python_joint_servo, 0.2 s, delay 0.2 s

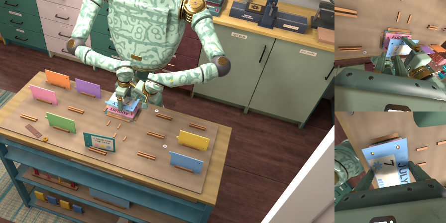R joints 50 10 -82 96 86 -114 29, 335 16 81, 0 0 -100, 100 0 0, 94. L joints 67 43 -83 102 120 -84 75, 376 114 169, -26 -41 -88, 1 -91 42, 24. Torso joints 455. Base. Camera 1346 463 1166, -68 -15 -72, -31 95 10
right.servo_j([0.876, 0.171, -1.426, 1.672, 1.504, -1.997, 0.511])
right.gripper.move(0.094)
left.servo_j([1.171, 0.742, -1.456, 1.787, 2.103, -1.473, 1.316])
left.gripper.move(0.024)
torso.move(0.455)
base.move(0.000, 0.000, 0.000)

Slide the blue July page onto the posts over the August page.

right.servo_j([0.863, 0.170, -1.428, 1.657, 1.478, -1.976, 0.489])
base.move(0.000, 0.000, 0.001)
